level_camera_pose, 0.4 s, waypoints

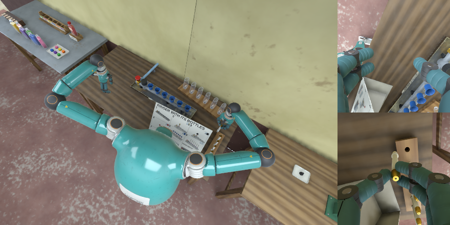R 401 1050 481, 0 100 0, 74 0 -67, 6, tips 0 -12 146, 12 10 147, -12 11 147. L -382 904 692, 0 100 0, 18 0 98, 56, tips 0 37 145, 12 -36 147, -12 -36 147. Base. Camera 1219, 2 88 48, 100 -3 0
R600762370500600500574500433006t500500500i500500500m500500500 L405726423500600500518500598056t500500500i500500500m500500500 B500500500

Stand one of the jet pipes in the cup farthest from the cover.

R576754390500600500537500407000t500503499i500498499m500499500
